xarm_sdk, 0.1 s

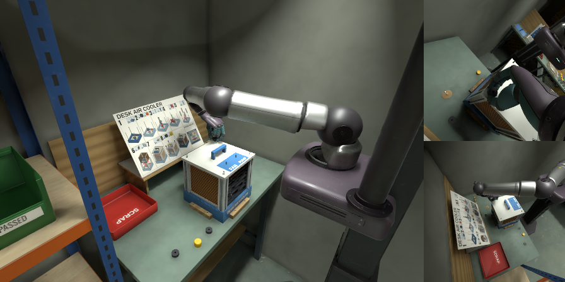R 572 -94 253, 1 -1 -100, -96 -29 -1, 19, tips 15 28 124, 24 63 125, 6 63 125, -9 40 60, -21 39 54. Base. Camera -22 684 735, 55 -70 -46, -78 -62 1
arm.set_servo_cartesian([571.6, -93.6, 253.1, -179.7, -0.6, -73.2])
arm.set_gripper_position(171)
arm.move_thumb(14.7, 28.5, 124.1)
arm.move_index(24.2, 62.6, 125.2)
arm.move_middle(5.9, 63.0, 125.2)
arm.move_ring(-9.5, 39.6, 59.8)
arm.move_little(-20.8, 39.3, 54.3)
base.move(0.0, 0.0, 0.0)

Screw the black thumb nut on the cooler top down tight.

arm.set_servo_cartesian([570.8, -93.8, 253.8, -180.0, 0.2, -110.7])
arm.set_gripper_position(41)
arm.move_thumb(16.8, 43.8, 119.7)
arm.move_index(22.6, 55.4, 122.7)
arm.move_middle(5.4, 53.9, 121.2)
arm.move_ring(-9.6, 39.7, 58.5)
arm.move_little(-20.5, 39.2, 53.1)
